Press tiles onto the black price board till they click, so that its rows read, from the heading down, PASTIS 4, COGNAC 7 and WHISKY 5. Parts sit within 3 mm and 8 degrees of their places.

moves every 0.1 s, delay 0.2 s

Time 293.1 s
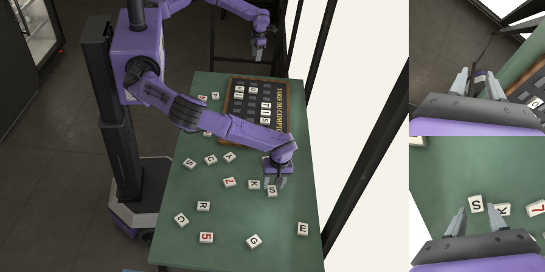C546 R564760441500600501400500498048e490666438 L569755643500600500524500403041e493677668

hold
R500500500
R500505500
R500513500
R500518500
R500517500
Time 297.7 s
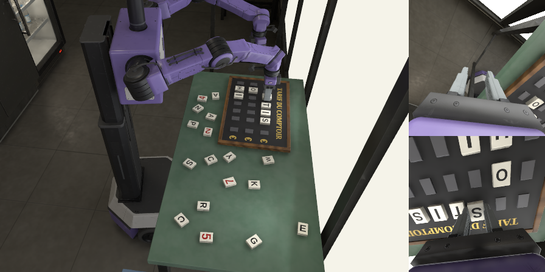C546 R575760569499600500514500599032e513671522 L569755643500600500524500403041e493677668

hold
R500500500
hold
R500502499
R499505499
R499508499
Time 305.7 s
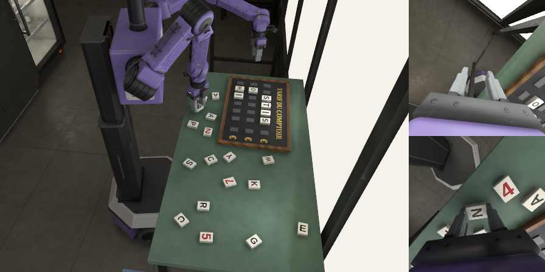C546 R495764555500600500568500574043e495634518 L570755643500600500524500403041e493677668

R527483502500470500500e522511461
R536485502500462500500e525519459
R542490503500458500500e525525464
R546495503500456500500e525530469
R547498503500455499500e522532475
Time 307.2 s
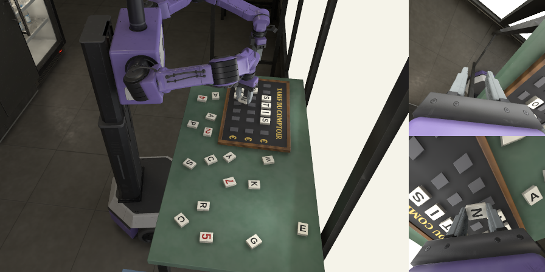C546 R549757558499600499411500545042e518668488 L570755643500600500524500403041e492677668

R510506501500489499500
R504502501
hold
hold
hold
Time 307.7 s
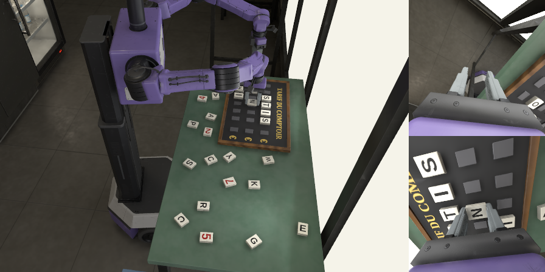C546 R557760559500600500401500516043e519674491 L570755643500600500524500403041e493677668

R499503500
R499506500500499500500
R499508500
R500507500e501508500
R500508500
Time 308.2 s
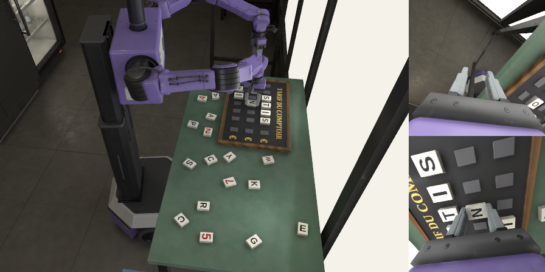C546 R557762559500600500401500515043e519674491 L569755643500600500524500403041e493677668

R500510500
R500513500
R500517500
hold
R500517500
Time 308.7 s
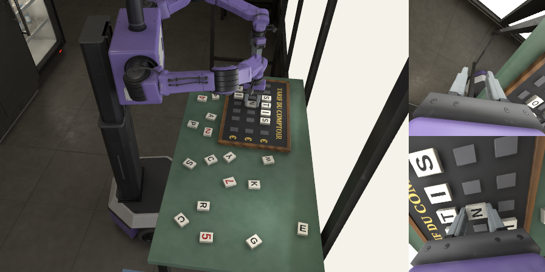C546 R557763559501600500401501515043e519677491 L569754643501600500524500403041e493677668

hold
hold
R500508500
R499500500
R499498500
R499497500
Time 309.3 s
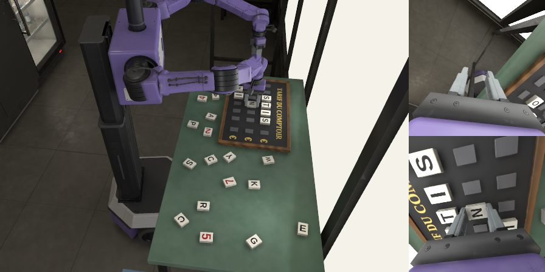C546 R557764559501600499401501515043e519677492 L569755643501600500524500403041e493677668

hold
hold
hold
R500497500500500501510
R500497500500500501509
hold
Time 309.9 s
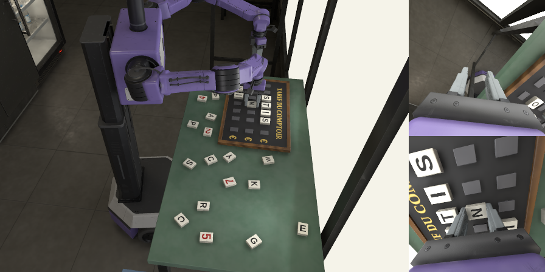C546 R557764559501600500401501515042e519676491 L570755643500600500524500403041e492677668

R499500500
R499500500
R499492500
R498485499
R492483497500501500500e498490490
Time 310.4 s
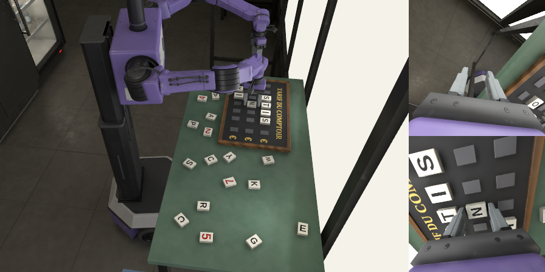C546 R557763559500600500401500515051e519675491 L569755643500600500524500403041e492677668

R483487493500503500500
R470490488500505500500
R459492483500506500507
R449495480500507501500e491481472
R443498478500508501500e489481470
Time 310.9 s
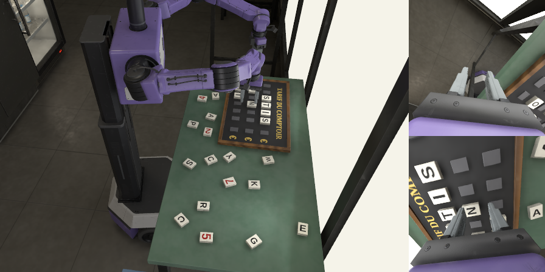C546 R551756557500600500402500518052e518670486 L570755643500600500524500403041e493677668

R440500477500509501500e489484474
R441501476500509501500e488483477
R446506478500508501500e490487483
R454511482499507501500e494493489
R465513487499505501500e498499495
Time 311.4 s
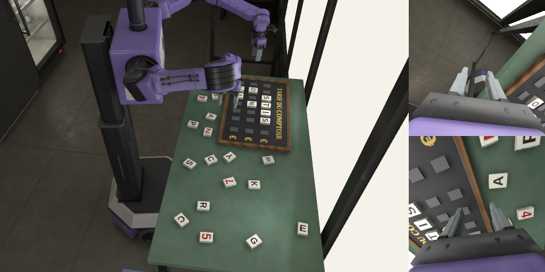C546 R525755547500600500405500531059e513661474 L569755643500600500524500403041e493677668

R477512491500504501500
R488507495500502500500
hold
hold
R500500500
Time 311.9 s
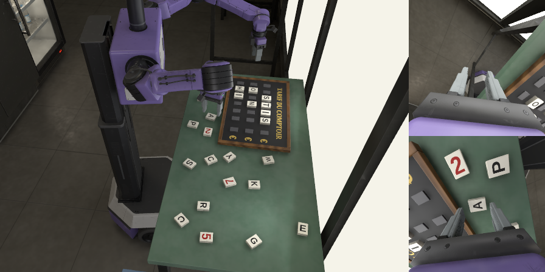C546 R510760541500600500408500539058e511659471 L569755643500600500524500403041e493677668

hold
R500502500
R500509500
R500517500
R500518500
R500515500
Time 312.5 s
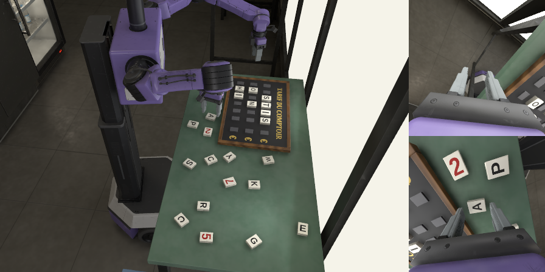C546 R510761541500600500408500539058e512660471 L569755643500600500524500403041e493677668

hold
hold
hold
R500500500500500500460
R500500500500500500460
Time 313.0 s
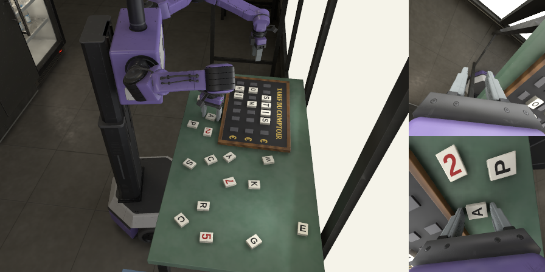C546 R510767541500600500408500539058e513663473 L569755643500600500524500403041e493677668

R500500500500500500460
R500500500500500500490
R500499500500500500490
R500492500500500500490e498498496
R501484500e496494493
R506481500500499500500
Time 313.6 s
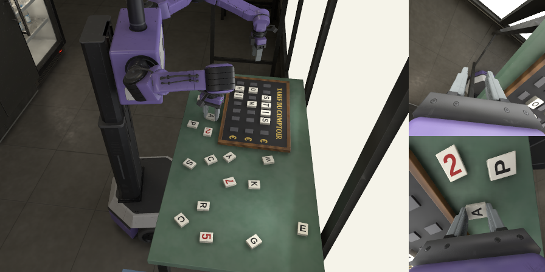C546 R510767541500600500408500539042e513663473 L569755643500600500524500403041e493677668

R514482501500498500500
R525482503500496500500
R537481505500494500500
R547486506500492500500e502505501
R555493507500492500500e506513505
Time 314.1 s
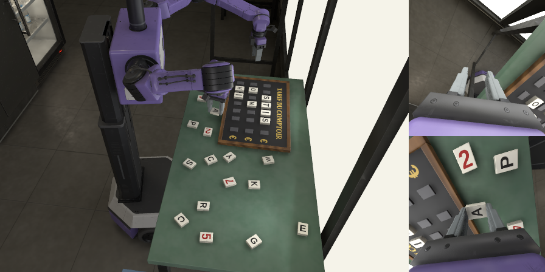C546 R516758542500600500406500535042e511660470 L569755643500600500524500403041e493677668

R558498507500491500500e509517510
R558501507500491500500e510518514
R553507507500492499500e510519516
R545511506500494499500e509520516
R533513504500495499500
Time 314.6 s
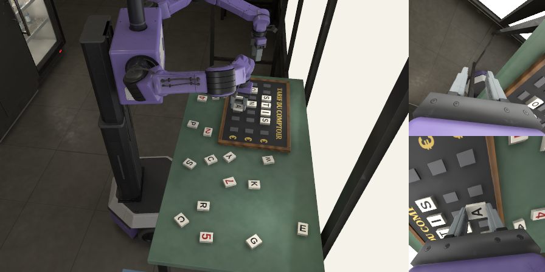C546 R542756545499600500402499522042e514665473 L570755643500600500524500403041e493677668

R522511502500496499500
R511507502
hold
hold
R500500500
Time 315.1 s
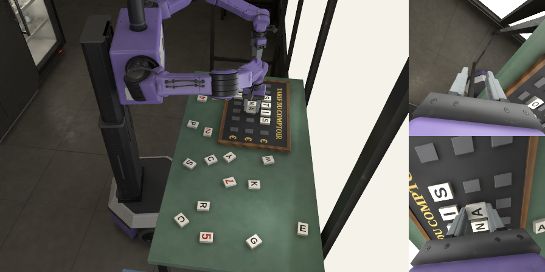C546 R555760547500600500401500515042e517672479 L570755643500600500524500403041e493677668

hold
hold
R500503500
R500506500
R500508499
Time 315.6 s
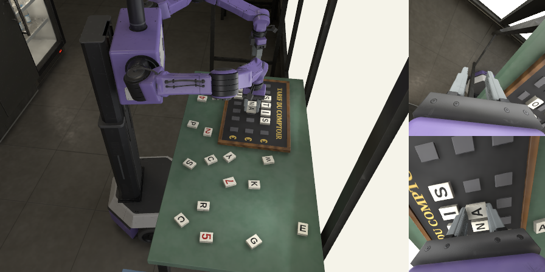C546 R555760547500600500401500515042e517672479 L570755643500600500524500403041e493677668

R500508499
R500508500
R500510500
R500513500
R500517500
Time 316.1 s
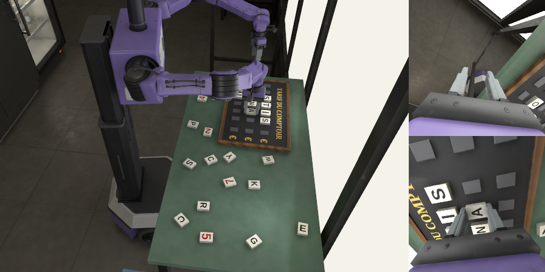C546 R555763547500600500401500515042e518673480 L569755643500600500524500403041e493677668

R500517500
hold
hold
R500508500
R500500500e499501496
R500498500
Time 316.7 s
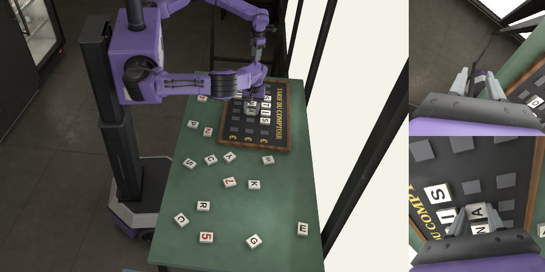C546 R555763546501600500401501515042e518673480 L569755643501600500524500403041e493677668

R500497500
hold
hold
hold
R500497500500500500510
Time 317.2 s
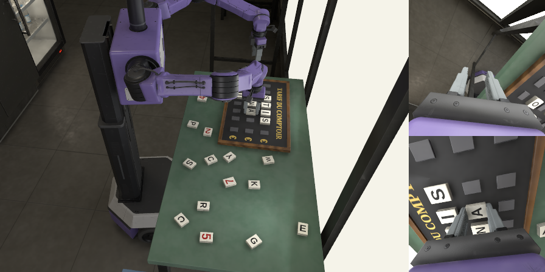C546 R555763546500600500401500515042e518674479 L569755643500600500524500403041e492677668

R500497500500500500509
hold
hold
R500500500
R500493500
R499485499
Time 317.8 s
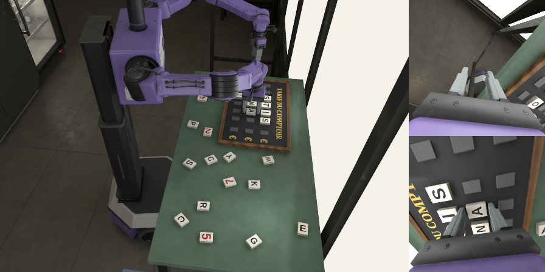C546 R555762546500600500401500515051e518673479 L569755643500600500524500403041e492677668

R496483492500503500500
R492487483500506500500
R488491471500509501500
R484493462500512501497e486489465
R481495453500515501500e480491455
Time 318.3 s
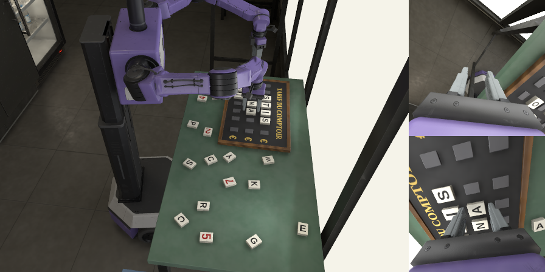C546 R554757544501600500402501519051e516669476 L569755643500600500524500403041e493677668

R478497447500516500500e475493452
R476500444500517500500e471494452
R476501443499517501500e467498452
R477500443499518501500
R477501443499518501500
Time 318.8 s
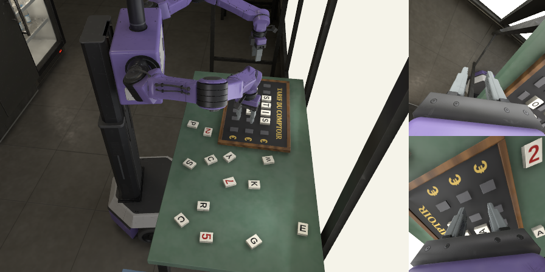C546 R545755522501600501409500541048e506665456 L569755643500600500524500403041e493677668

R476501443499518500500
R476503444499517500500e451516459
R479507450500516501500e453521465
R482512458500514501500e459524473
R487513469499511501500
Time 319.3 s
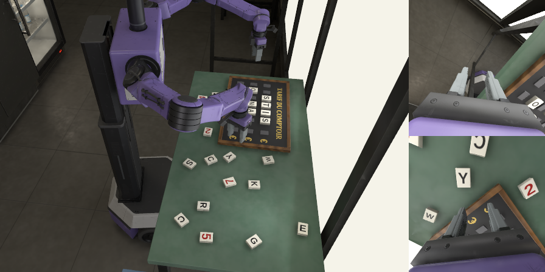C546 R534755496501600500424501565048e485667435 L569755643500600500524500403041e493677668

R491511478499507501500
R495507488499504501500
hold
hold
hold
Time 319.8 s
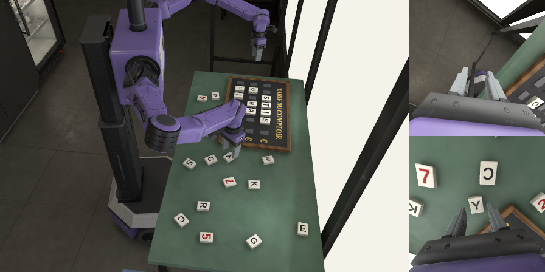C546 R528760482500600501436499577048e472676426 L569755643500600500524500403041e492677668

R500509500
R500517500
R500519500
R500514500500500499500
R500508500
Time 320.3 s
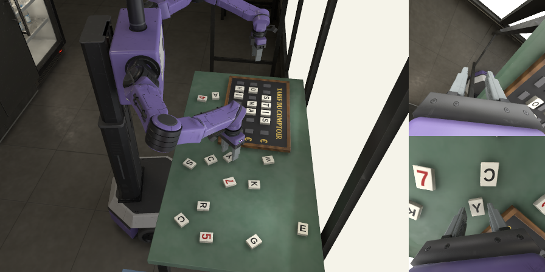C546 R527763482499600500436500577048e473676427 L569755643500600500524500403041e493677668

hold
hold
hold
R500500500500500500460
R500500500500500500460
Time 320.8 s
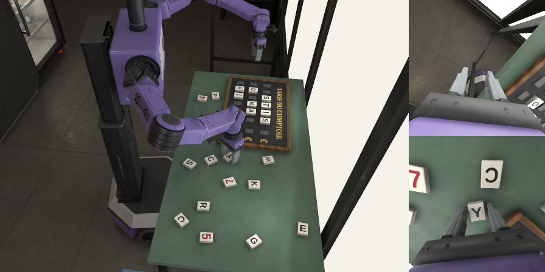C546 R527767482500600500436500577048e475676427 L569755643500600500524500403041e493677668

R500499500500500500460
R500499500500500500490
R500498500500500500490
R500492500500500500490
R500485501
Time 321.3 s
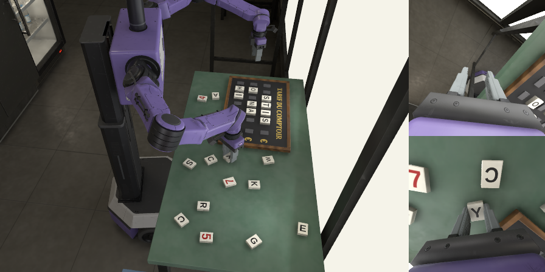C546 R528767482500600500436500577032e474676427 L569755643500600500524500403041e493677668

R500483504500494500500
R501486508500487500500
R502486515500478500500
R504485521500471500500
R505485528500464500500e521487512
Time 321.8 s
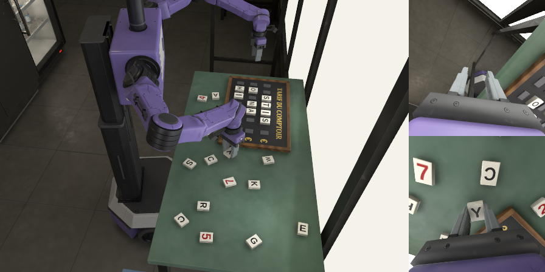C546 R528761484500600500428500570032e473675427 L569755643500600500524500403041e493677668

R505487532500460500500e525488515
R505492535500459500500e529490519
R506497536500459500500e531492522
R506500537500458500500e530494522
R506500537501458500500e528497523
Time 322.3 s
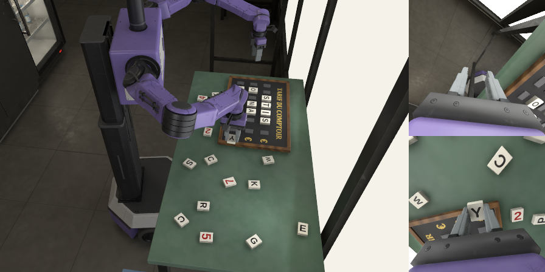C546 R530755498500600499401500516032e484669433 L569755643500600500524500403041e493677668

R506499537501458500500e527499524
R505500536501458500500e525500524
R506500536500458500500e524501524
R506501536500458500500e523504525
R506503537501458500500e522507526
